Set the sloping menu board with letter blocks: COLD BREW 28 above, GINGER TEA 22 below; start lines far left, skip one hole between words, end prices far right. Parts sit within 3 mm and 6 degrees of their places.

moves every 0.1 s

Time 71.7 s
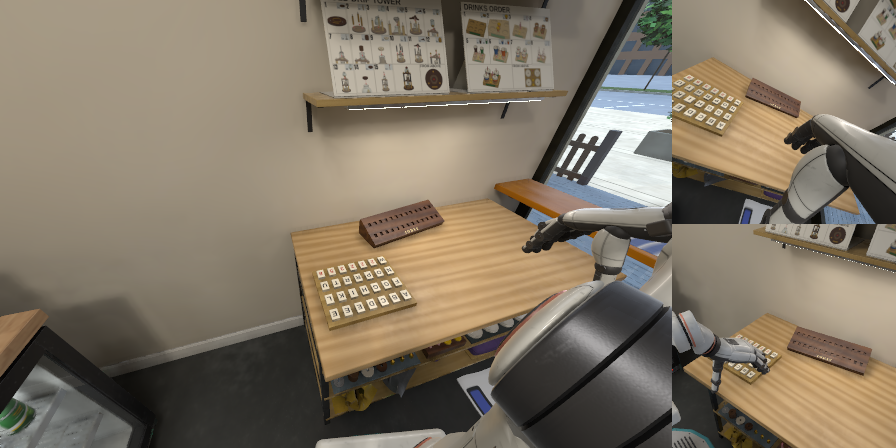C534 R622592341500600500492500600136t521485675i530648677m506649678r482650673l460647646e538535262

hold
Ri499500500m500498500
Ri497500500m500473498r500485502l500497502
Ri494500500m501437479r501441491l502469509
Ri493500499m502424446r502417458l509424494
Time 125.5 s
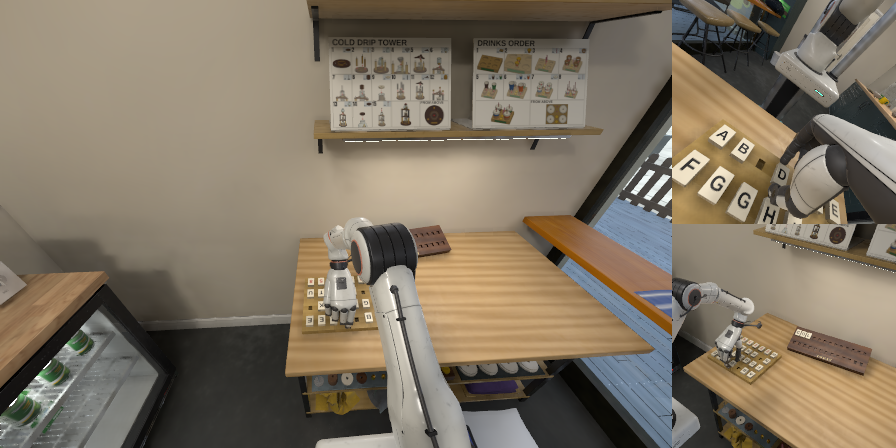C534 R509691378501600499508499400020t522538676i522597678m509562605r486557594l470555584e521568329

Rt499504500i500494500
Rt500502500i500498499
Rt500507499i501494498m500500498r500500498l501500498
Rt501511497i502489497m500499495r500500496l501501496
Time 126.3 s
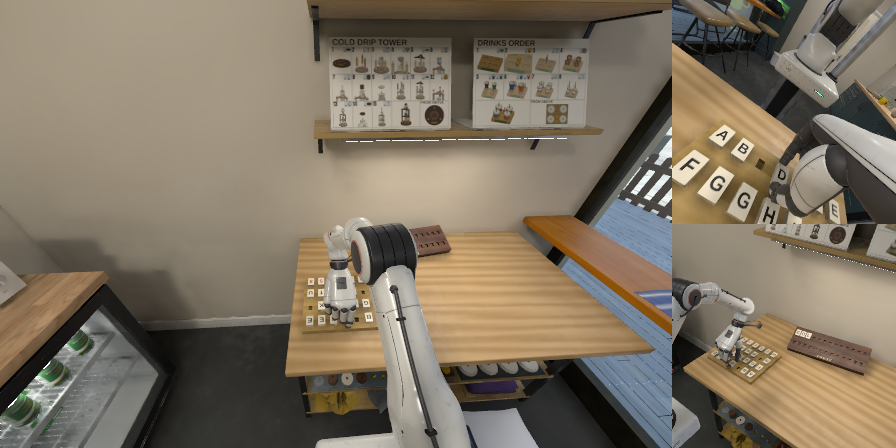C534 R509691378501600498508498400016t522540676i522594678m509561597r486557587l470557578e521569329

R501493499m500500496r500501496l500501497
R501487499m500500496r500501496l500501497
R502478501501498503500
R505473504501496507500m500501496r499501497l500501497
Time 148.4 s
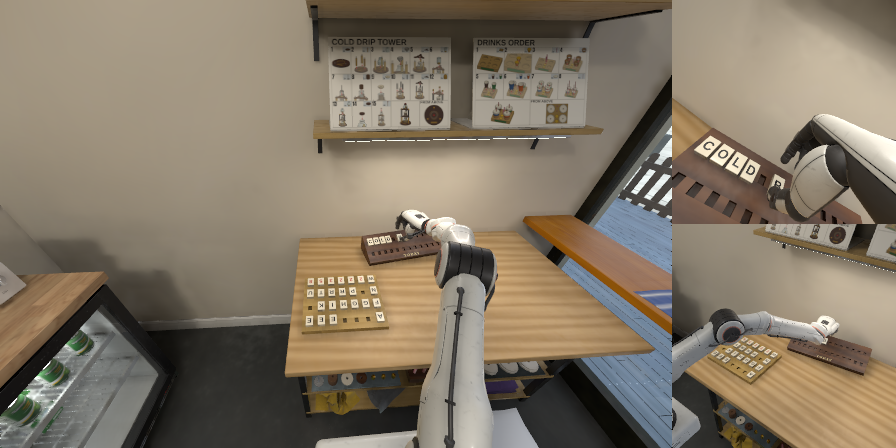C534 R576669478480590538482458589026t521533676i521600678m509561604r486558593l470556584e566585336

R459494485483497525500
R456495483480497526500
R457498480476499526500
R459499478472500524500
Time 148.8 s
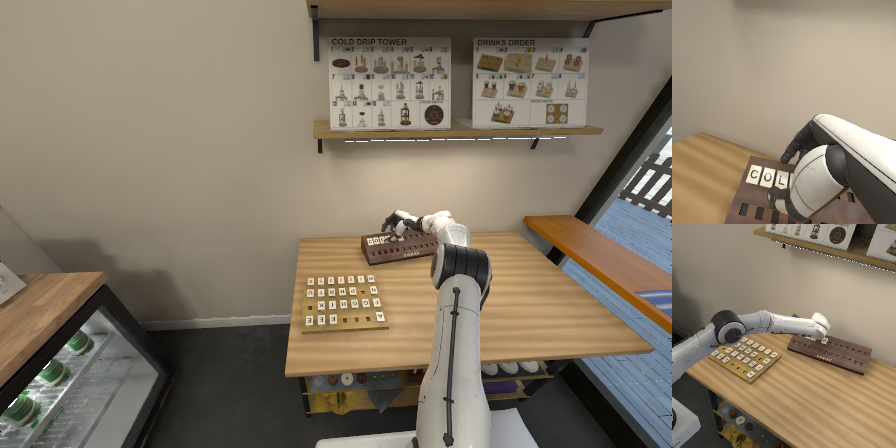C534 R556667470446583511492481598027t521533676i521600678m509562605r486557593l470556585e565589338

R461501476470502522500
R461502475467503519500
R463503475465505516500
R466503474463507512500
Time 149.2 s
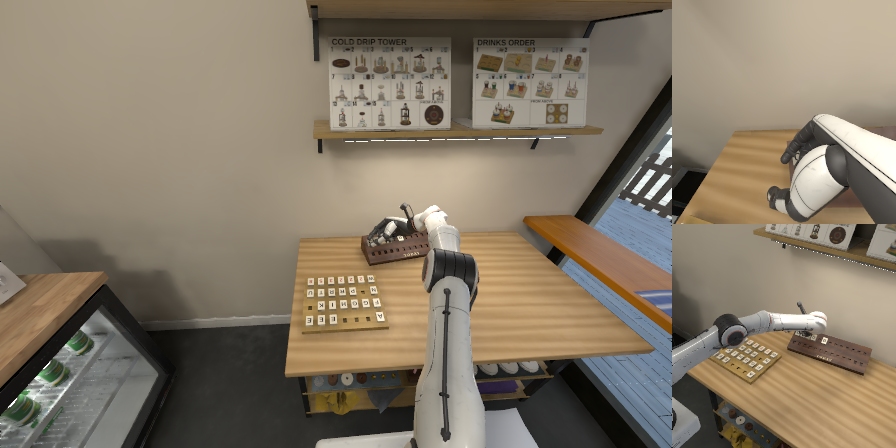C534 R540666459426565483496521598027t521533676i521600678m509562605r486557593l470556585e562595341

R469504474462509508500
R471505474462511505500
R472506474461513501500
R474506474462514497500
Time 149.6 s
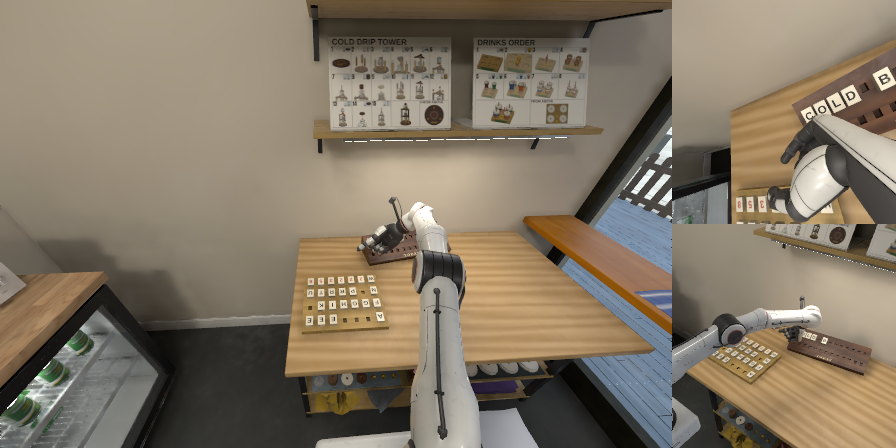C534 R525668446414539467509575565027t521533676i521600678m509562605r486557593l470556585e557597343

R476507475463516494500
R479507475464517491500
R481507475466518488500
R483507476468519485500
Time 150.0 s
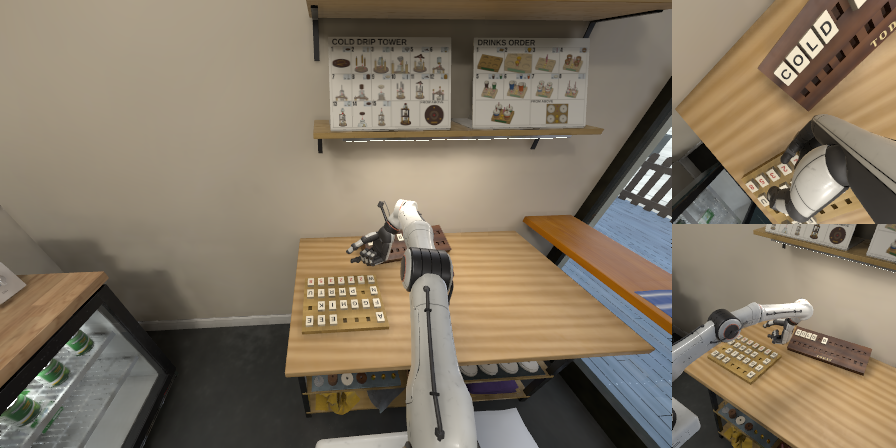C534 R516670436410534473532594512027t521533676i521600678m509562605r486557593l470556585e550595344

R485507477470519483500
R486507477472520481500
R487507477474521479500
R488506478476522477500
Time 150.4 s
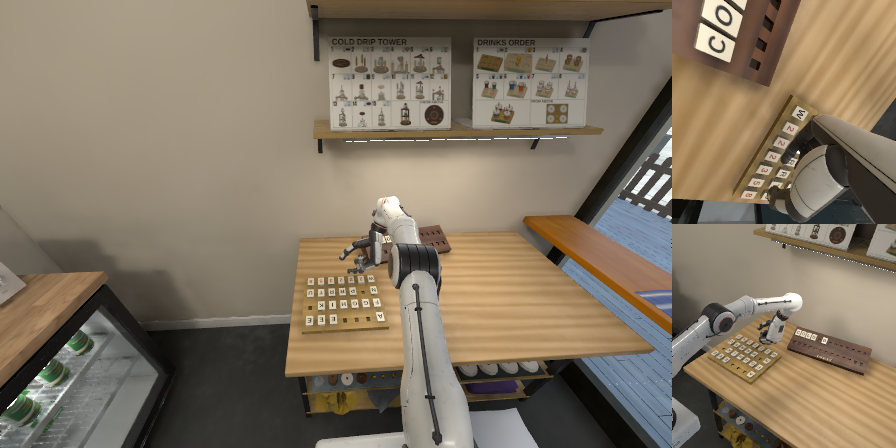C534 R511674428415551486551576460027t521533676i521600678m509562605r486557593l470556585e542591344

R490505479479523475500
R490505479480523474500
R491503479482524473500
R491504480485524472500
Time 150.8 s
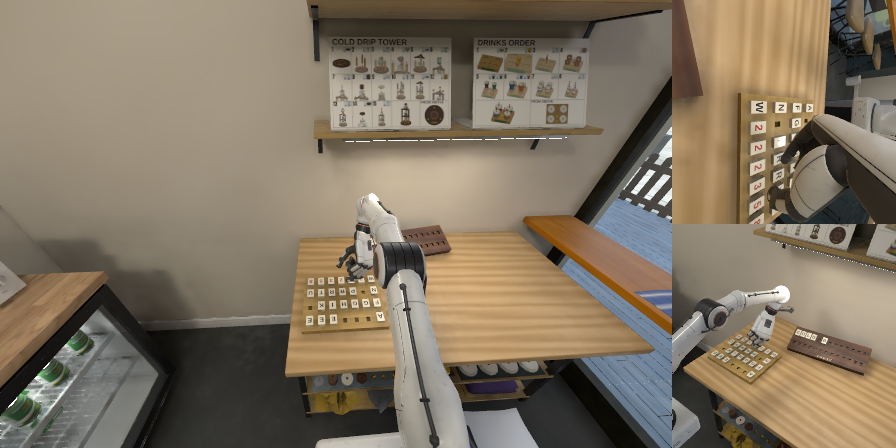C534 R508678420437578497551538423027t521533676i521600678m509562605r486557593l470556585e534590343

R491503480487525471500
R491503480489525471500
R492503481491524471500
R493504483493522473500
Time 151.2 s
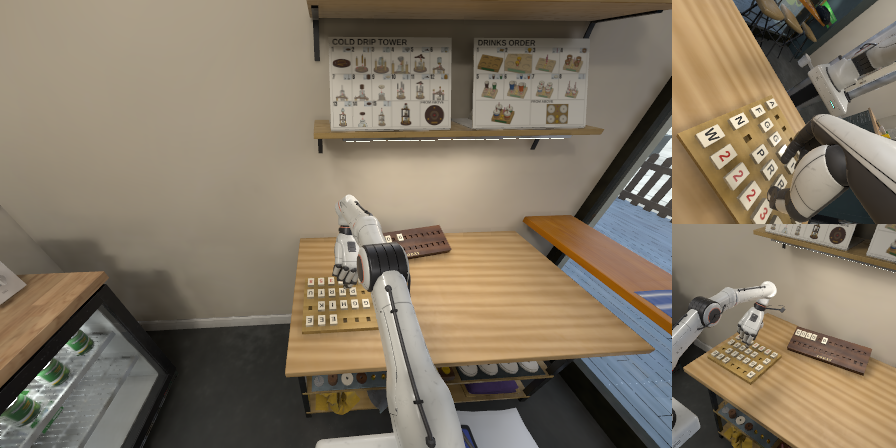C534 R507680413476597500527507404027t521533676i521600678m509562605r486557593l470556585e525591343

R494508487496517479500
R495511490497513485500
R498512494498507492500
R500511497
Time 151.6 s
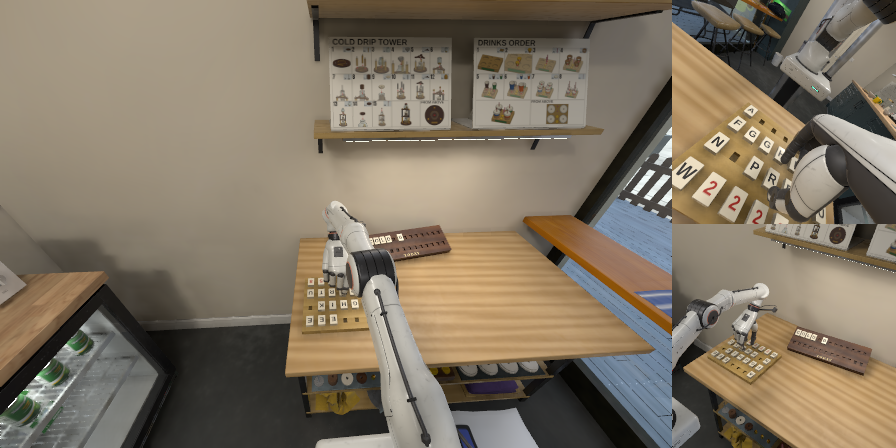C534 R506684409501600498508498400027t521533676i521600678m509562605r486557593l470556585e520597344

R501507498
hold
R501499499
hold
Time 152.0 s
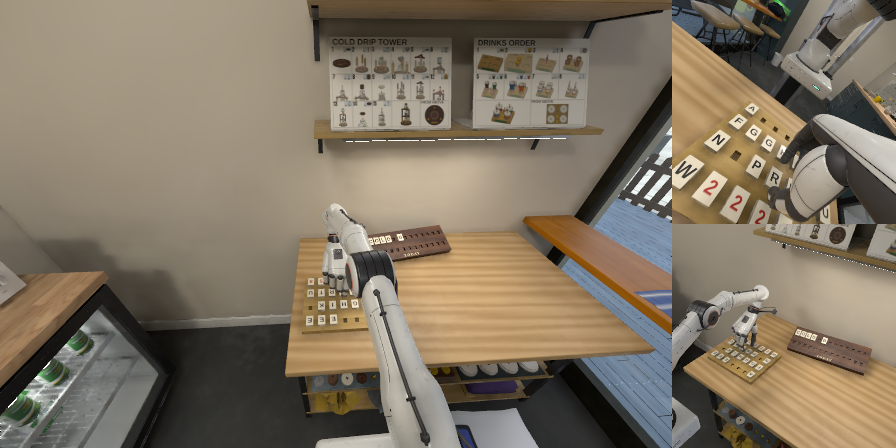C534 R506686408500600498508498400027t521533676i521600678m509562605r486557593l470556585e520597344

hold
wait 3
R502499499
hold
hold
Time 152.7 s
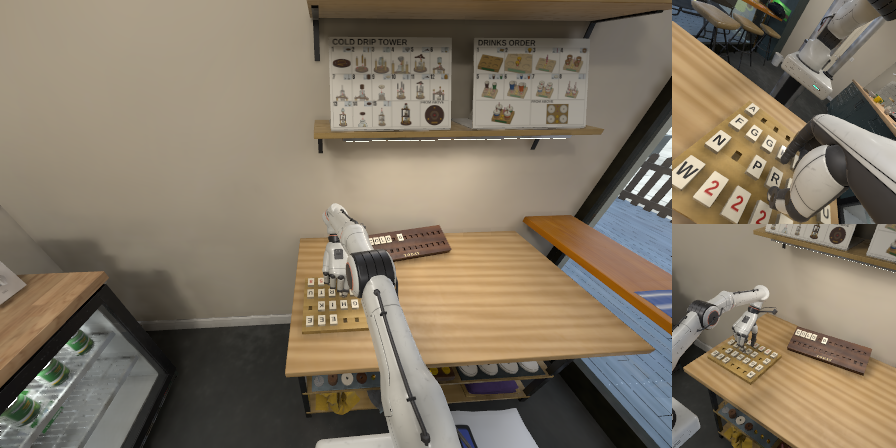C534 R507686408500600498508498400027t521533676i521600678m509562605r486557593l470556585e520597344

hold
R502501500
R502502501t500504500i500495500m500500498r500500499l501500499
R502502500t500500501i500499500m499500500r500499500l501500500
